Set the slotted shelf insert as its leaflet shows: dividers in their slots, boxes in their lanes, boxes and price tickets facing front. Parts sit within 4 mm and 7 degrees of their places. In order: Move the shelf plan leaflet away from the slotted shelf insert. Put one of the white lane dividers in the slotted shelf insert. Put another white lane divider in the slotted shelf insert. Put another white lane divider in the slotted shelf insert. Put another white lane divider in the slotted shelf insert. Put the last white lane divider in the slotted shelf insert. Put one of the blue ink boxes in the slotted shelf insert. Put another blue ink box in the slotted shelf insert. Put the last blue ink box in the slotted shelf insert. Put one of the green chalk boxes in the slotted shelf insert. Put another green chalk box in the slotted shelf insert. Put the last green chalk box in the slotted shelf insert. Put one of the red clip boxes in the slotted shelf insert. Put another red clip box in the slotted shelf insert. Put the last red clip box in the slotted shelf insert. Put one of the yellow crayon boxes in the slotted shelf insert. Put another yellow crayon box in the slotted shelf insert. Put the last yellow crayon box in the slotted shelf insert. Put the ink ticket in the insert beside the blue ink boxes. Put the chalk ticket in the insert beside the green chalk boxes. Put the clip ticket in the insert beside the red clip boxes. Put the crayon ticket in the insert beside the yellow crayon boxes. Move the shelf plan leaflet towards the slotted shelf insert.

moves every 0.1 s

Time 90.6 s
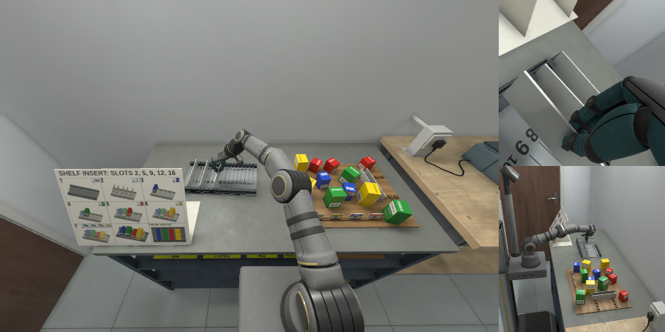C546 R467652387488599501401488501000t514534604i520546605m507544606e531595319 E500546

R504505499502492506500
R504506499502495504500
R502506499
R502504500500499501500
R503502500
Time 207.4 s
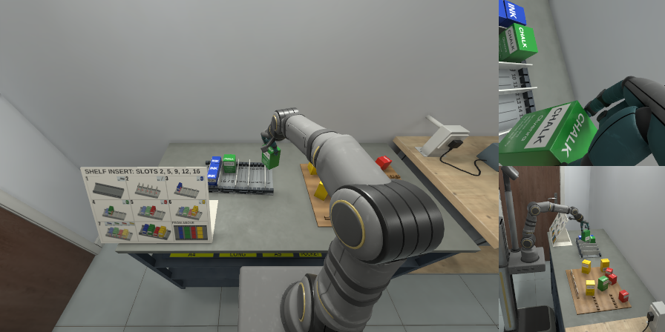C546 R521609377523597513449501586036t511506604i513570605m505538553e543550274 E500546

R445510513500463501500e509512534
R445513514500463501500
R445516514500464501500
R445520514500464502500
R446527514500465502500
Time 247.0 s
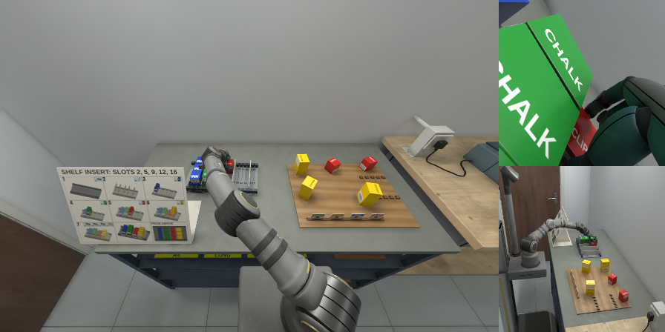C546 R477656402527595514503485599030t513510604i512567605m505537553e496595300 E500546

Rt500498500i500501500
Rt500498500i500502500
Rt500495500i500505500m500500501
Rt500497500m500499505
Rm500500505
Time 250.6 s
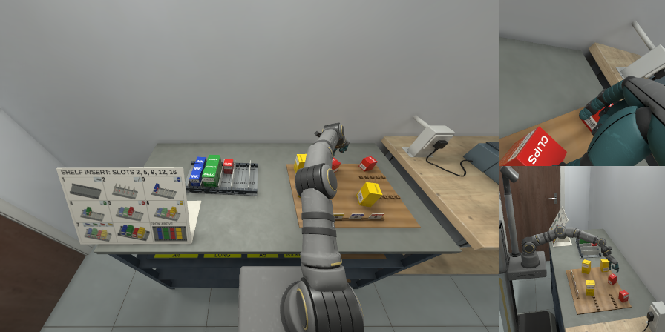C546 R610643404510599506588488546037t513505604i512573605m505537562e546590318 E500546

hold
hold
hold
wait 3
R499500500
hold
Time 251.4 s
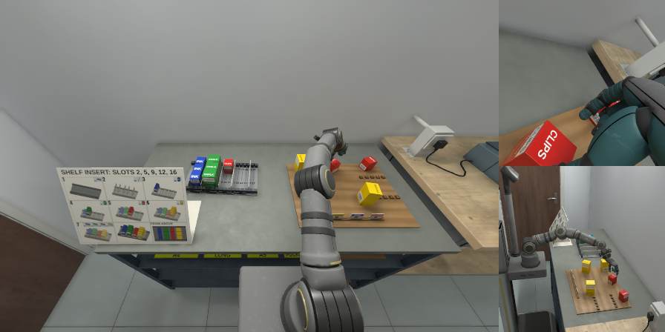C546 R610646404511599506588488546037t513505604i512573605m505537562e546591319 E500546

hold
hold
R500503499t500503500i500498500
R500507499t500504500i500495500
R500513499t500502500i500498500
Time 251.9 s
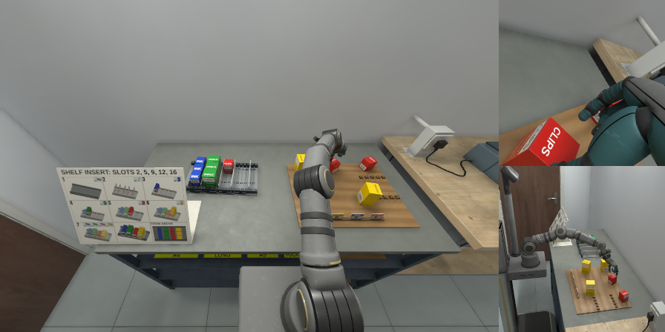C546 R610648404511599506588488546033t513508604i512570605m505537562e545591319 E500546

R500517500t500505500i500495500
R500518500t500500501i500501500
R500516500t500499500
R501510499t500498500
hold
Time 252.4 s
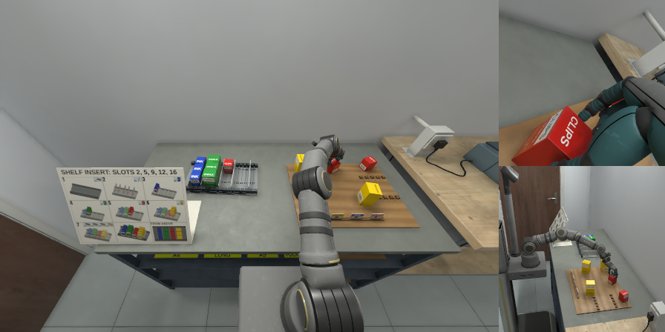C546 R610655404511599506588488546033t513508605i512571605m505537562e545594320 E500546

R500501500
R500500500
hold
Rt500503500i500497500
Rt500505500i500495500
Ri500495500
Rt500504500i500495500
Rt500499500i500495500
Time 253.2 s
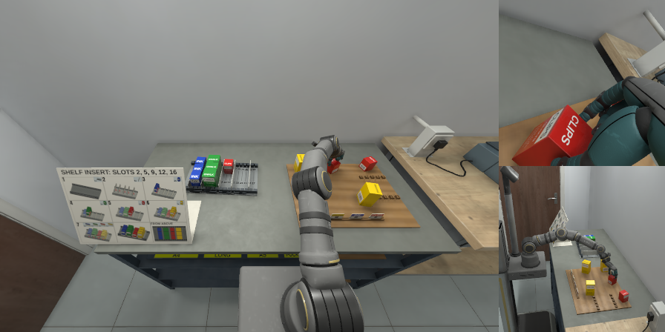C546 R610655404511599506588488546028t513511605i512566605m505537562e545594320 E500546

Rt500503500i501496500
Rt500510499i501491499m500500498
Rt501518497i502486497m500500497
Ri501485497
Rt502518497i502483497m500500497
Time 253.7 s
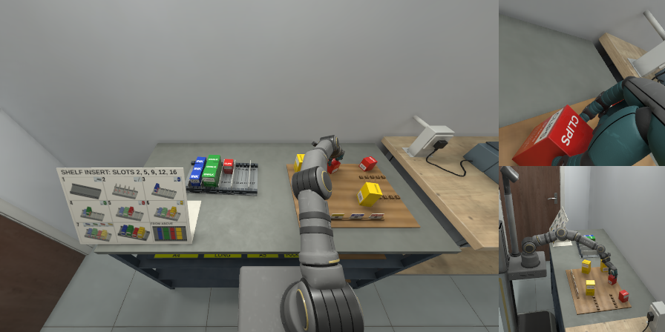C546 R610655404511599506588488546025t513513605i513564605m505537559e545594320 E500546

hold
Rm500500497
hold
hold
R500484500i501483496m500500498
R497468500499498500500
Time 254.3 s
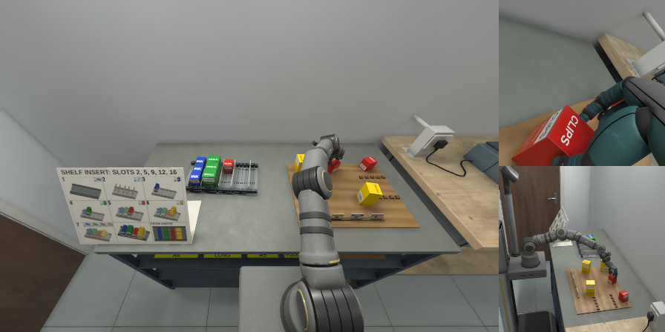C546 R610652404511599506588488546025t513513605i513564605m505537555e545594320 E500546

R487450499500492500500
R473444496500485500500m500500498
R458445494500477500500
R447453492499471500500
R440463492499467500500
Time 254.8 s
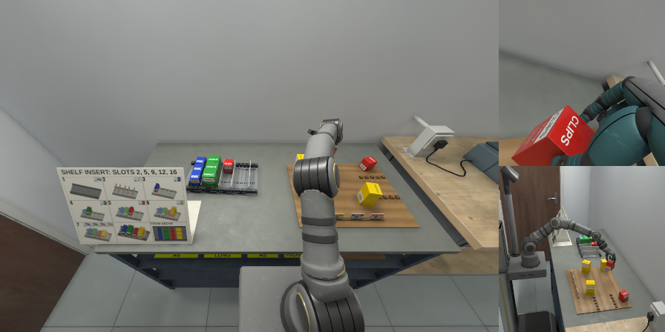C546 R594629402509599509570488571025t513513605i512563605m506537553e540575310 E500546

R437470492499465501500
R437476492500464501500
R437479492500464501500
R436483492500464501500
R436486492499464500500
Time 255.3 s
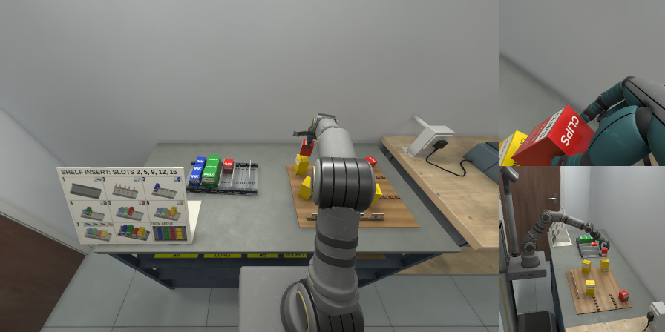C546 R565620398503599512522488597025t513513605i512563605m506537553e542559294 E500546

R437490492499463500500e508491485
R437492492499463501500t500518497m500501499e506495490
R437494492500464502500
R437496492500464502500
R437498493500464501500
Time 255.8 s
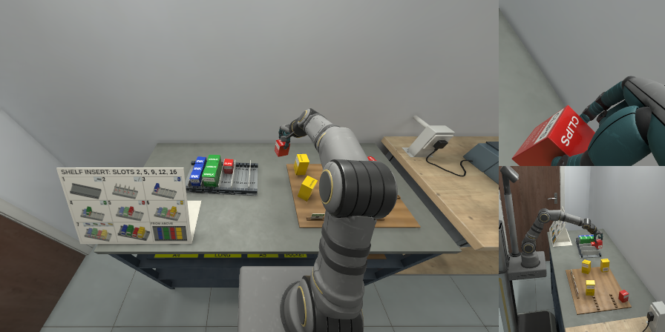C546 R536617394496599511467488594026t513513605i512563605m505538552e544556289 E500546

R437501493499463501500
R437504493499464501500
R437506493499464501500
R437509493499464501500
R437512493499464501500
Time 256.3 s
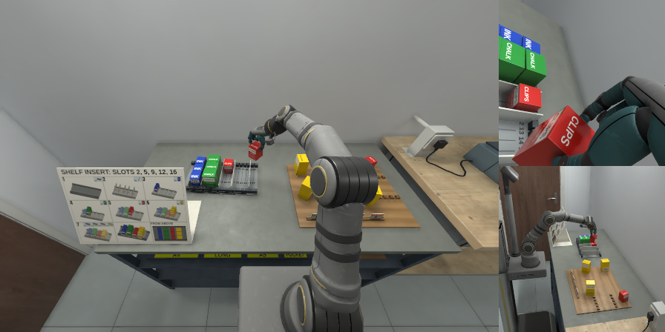C546 R507619391492599506421490561026t513513605i512563605m505538552e544561297 E500546

R437517492500464501500
R438522492500465501500
R441530493500467501500
R448537494499470501500
R463541495500478501500
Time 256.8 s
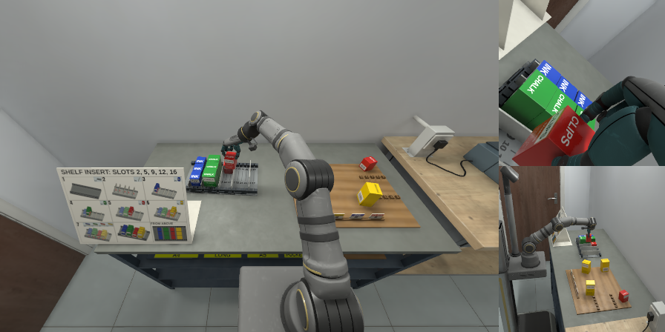C546 R480632387489599500401489514026t513513605i512563605m505538552e537577311 E500546

R478538497500487501500
R491524499
R497511499
R501502500500500500500
hold
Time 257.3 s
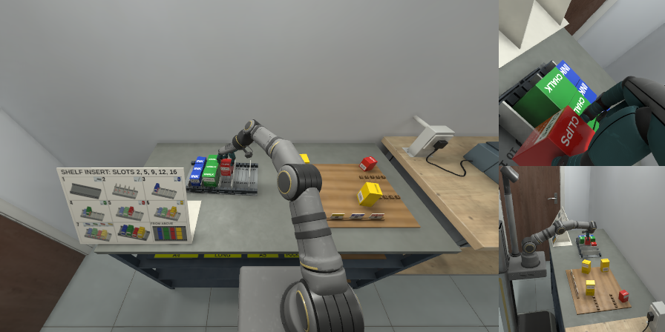C546 R476640387489599499401489506026t513513605i512563605m505538552e534585316 E500546

hold
R504504502500499500500
R506509504501499501500
R506515505
R503518504
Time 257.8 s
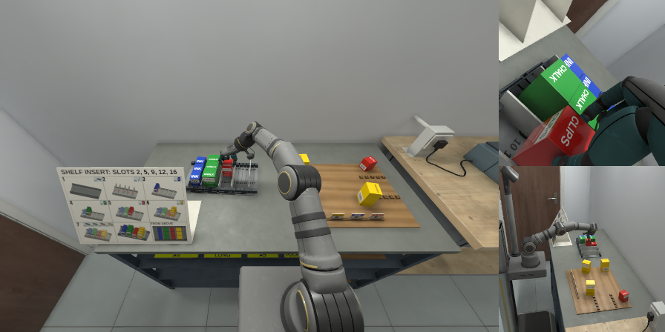C546 R478644388488599500401488505026t513513605i512563605m505538552e534587317 E500546

R501520504500499500500
R501519504
R501517503
R501513502
R499510501
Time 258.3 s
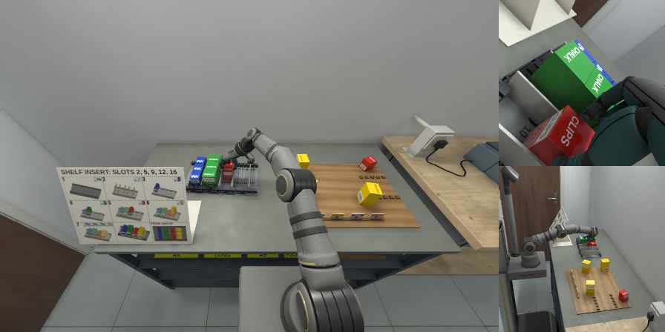C546 R478652389488599499401488504026t513513605i512563605m505538552e534593319 E500546

R498507501
R498505500
R499504500
hold
hold
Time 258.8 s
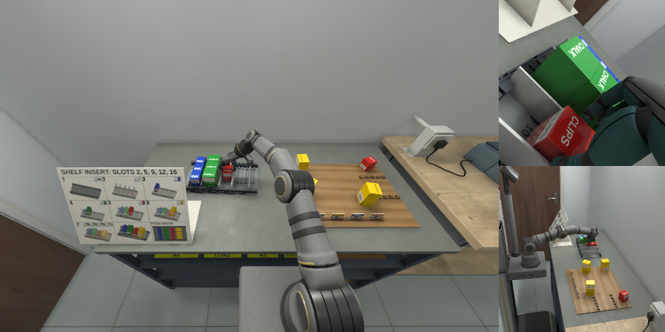C546 R477654390488599500401488504025t513513605i512563605m505538552e533595319 E500546

hold
Rt500509499i501492499
R502500500t499500500i500499500
Rt500499500i500501500
Rt500498500i500501500
Rt500498500i500502500
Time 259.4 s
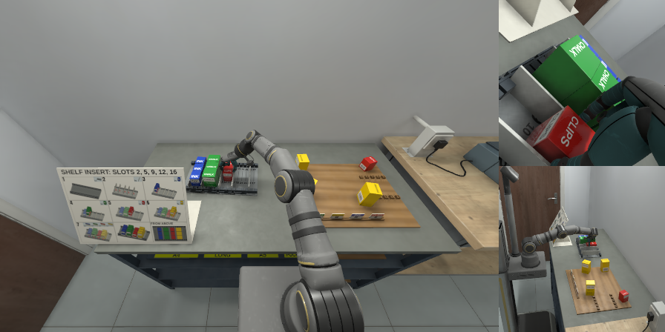C546 R477655390488599500401488504029t512510605i512566605m505538552e533595319 E500546

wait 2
Rt500499500
hold
Rt501503500i501497500m500499510
Rt500505500i501495500
hold
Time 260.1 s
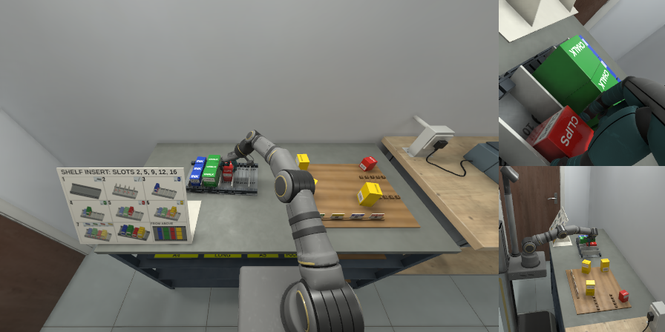C546 R477655390488599500401488504027t513511605i512566605m506537559e533595319 E500546

Rt500503500
Rt501509499i501491499m500500499
Rt501515498i502485497m500500497
Rt501517497i502483496
Rt501518497i502482496m500500497
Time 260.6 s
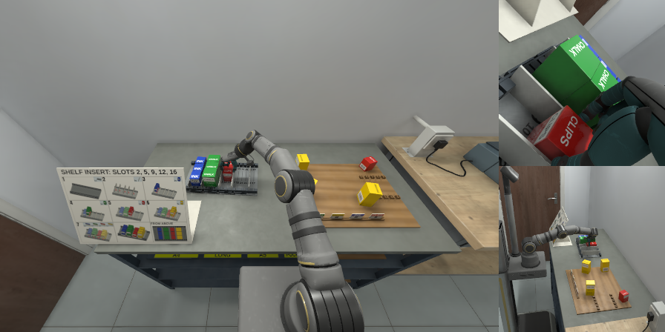C546 R477655390488599500401488504025t513512605i513563605m506537560e533595319 E500546

Rm500500497
hold
Rm500500497
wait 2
R501498500t502518497m500500498
R500497500
R499497500500501500500
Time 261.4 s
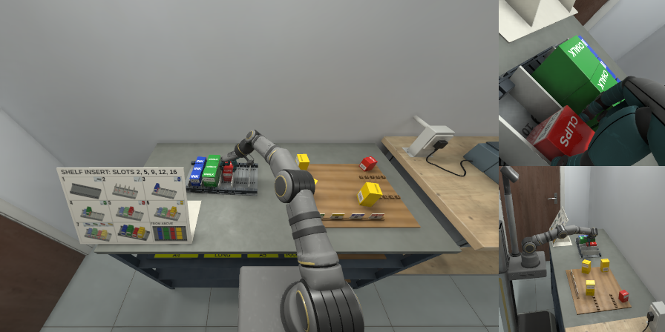C546 R477654390488599500401488504025t513512605i513563605m506537554e533595319 E500546

R497498500500502500500
R498501500
R499503500
R500503500500501500500
hold
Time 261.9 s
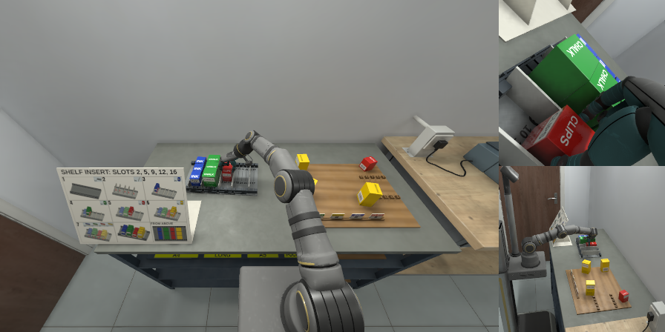C546 R476655390488599500401488506025t513512605i513563605m506537554e533594319 E500546

hold
hold
Rt501509499i501492499
Rt500499500i500499500
Ri500501500
Rt500498500i500501500
Rt500498500i500501500
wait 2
Rt500497500
hold
Rt500496500
R502500500
Rt500496500
R502491500t500495500
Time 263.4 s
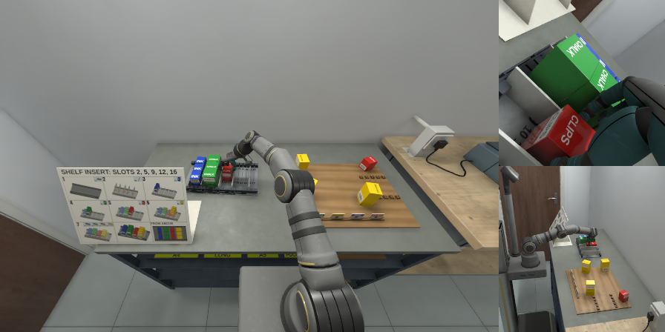C546 R476655390489599500401489506028t513511604i513567605m506537554e533594319 E500546

R502474500
R514462499
R535461498t500501500m500500501
R558472497t500503500i500501500m500499505
R573486496t500504500m500499506
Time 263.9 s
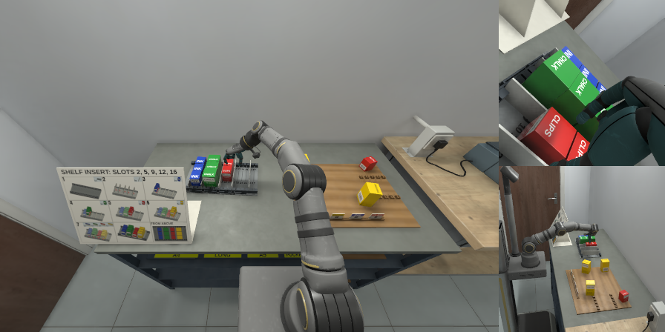C546 R487642389488599500401488507031t513508604i513566605m506537555e539585316 E500546

R576500496m500500505
R572511496m500501504e530494495
R555514497e521499498
R531510498m500500502
hold
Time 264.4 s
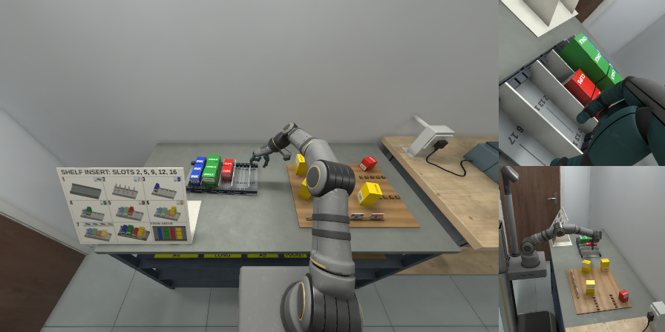C546 R514645388488599500401488507029t513511604i513567605m506537561e551582314 E500546

hold
hold
hold
B500498500
B500490500
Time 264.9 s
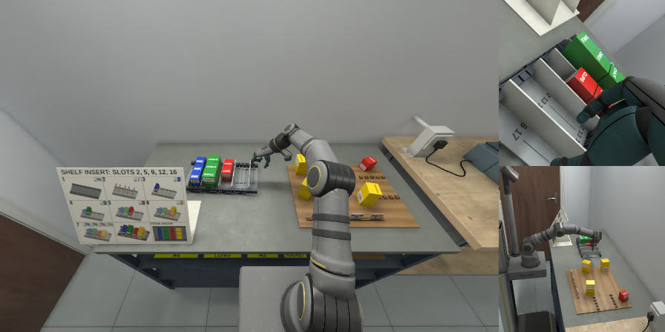C546 R515645388489599500401489506029t513511604i513567605m506536562e552582314 E500546

B499479500
B498468500
B498458500
B497450500
B497443500
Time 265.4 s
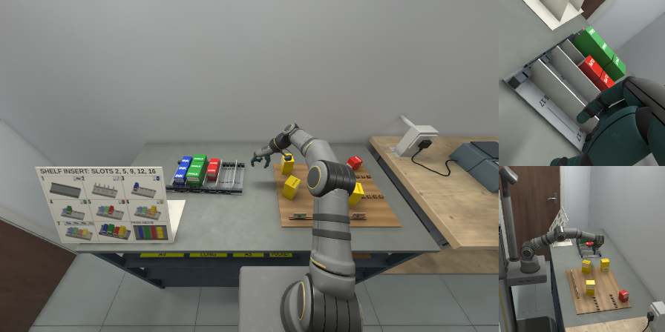C546 R515645388489599500401489506028t513511604i513567605m506536562e549582314 E500546

B497437501
B497433501
B496432500
B496432500
B497434500
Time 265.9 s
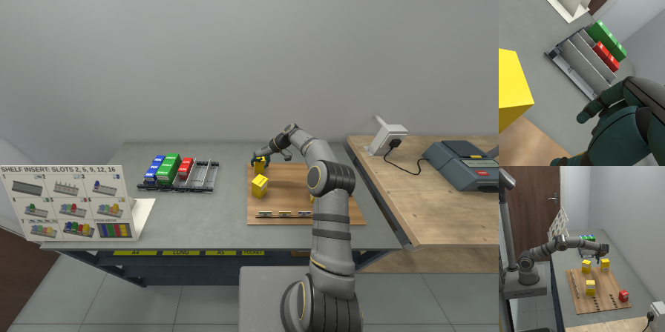C546 R514645388488599500401488506028t513511604i513567605m506536562e548582314 E500546

B497437500
B497443500
B497451500
B498460500
B499469500
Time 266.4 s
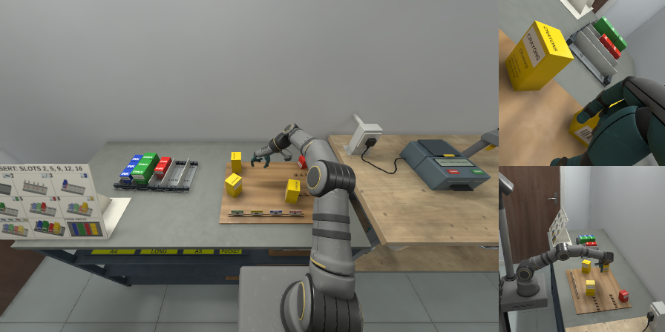C546 R514645388488599500401488506028t513511604i513567605m506536562e549582314 E500546

B499480501
B499491500
hold
hold
hold
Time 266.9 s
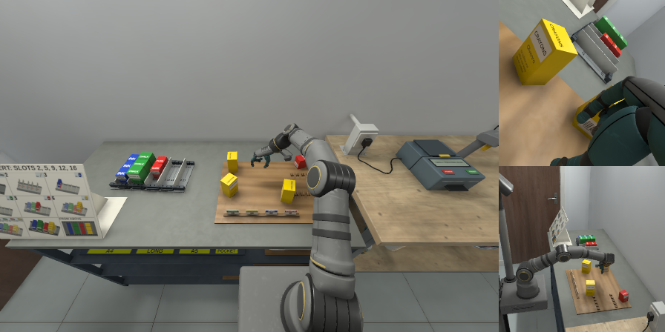C546 R514645388488599500401488506028t513511604i513567605m506536562e552582314 E500546

hold
R517500510500511499500t500498500i500503500
R534501519500523498500t500497500
R548502526499532497500
R553502527499534497500
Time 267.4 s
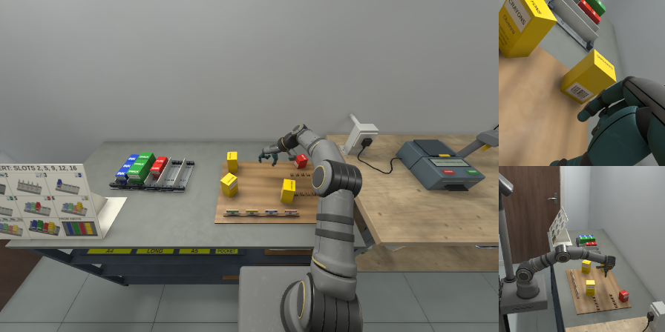C546 R524646393491600502405491528032t513509604i513570605m506536562e554581313 E500546

R555502527499535497500
R556502526499534497500
R558502525499535497500
R559502524499535497500
R559502521498534497500
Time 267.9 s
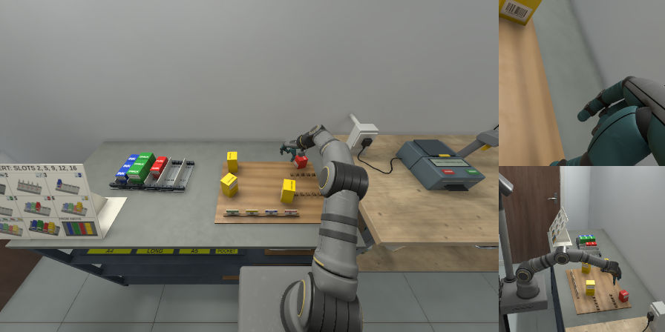C546 R552647406497600503437496578033t513508604i513570605m506536562e558581312 E500546

R558502519498533498500
R552502516498529498500
R542501513499524498500
R526501507499515499500
hold
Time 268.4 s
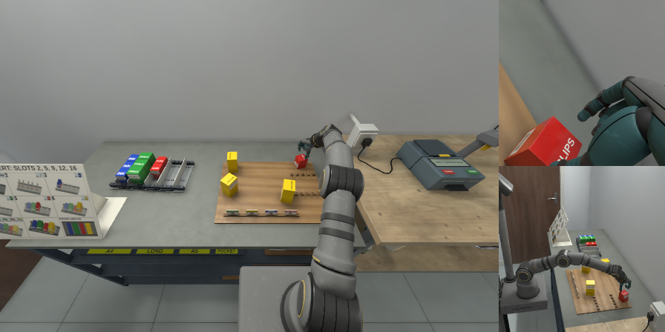C546 R571648412499600500470500595033t513508604i513570605m506536562e559586314 E500546

hold
hold
hold
R499502499500499499500
R499505498
R499511498
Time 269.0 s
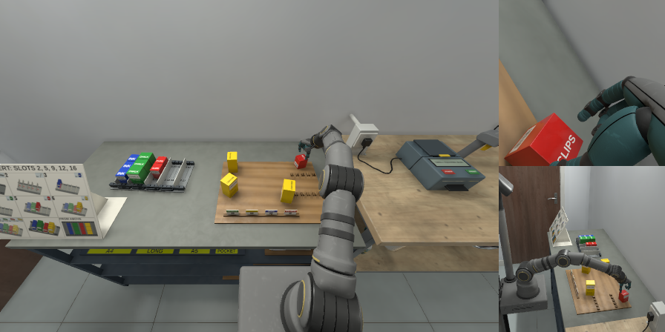C546 R571649412500600500470500595033t513508604i513570605m506536562e559586314 E500546

R500515499
R500516500
R500513500
R500508500
R500504500
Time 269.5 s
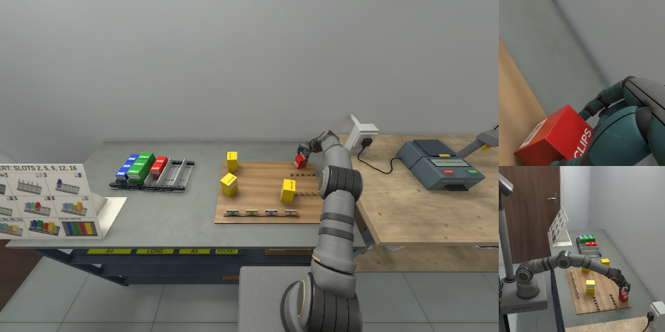C546 R571655412500600500470500595033t513508604i513570605m506536562e560588315 E500546

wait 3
Rt500506500i500495500
hold
Ri500495500
Rt500499500i500498500
Rt500505499i500494499
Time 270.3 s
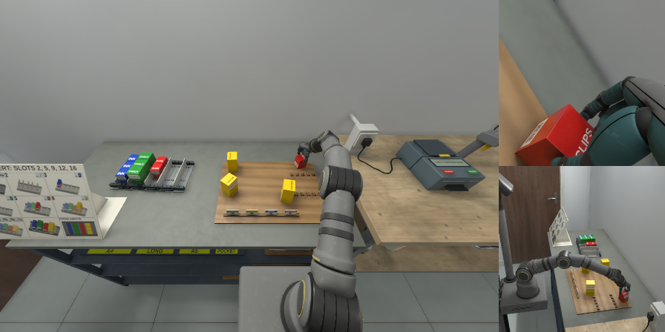C546 R571655412500600500470500595027t513512605i513566605m506536562e560588315 E500546

Rt501512498i501488498m500500498
Rt501518497i501484497m500500497
hold
Rt501517497i502483497m500500497
Rm500500497
hold
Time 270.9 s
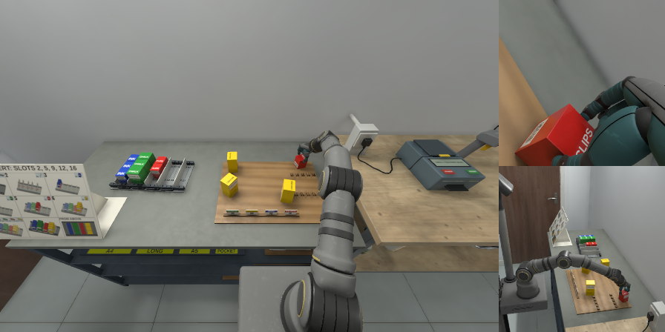C546 R571655412500600500470500595024t513513604i513564605m506537558e560588315 E500546

Rt501517497m500500497
hold
hold
R500485499m500500498
R499469497
R498451494
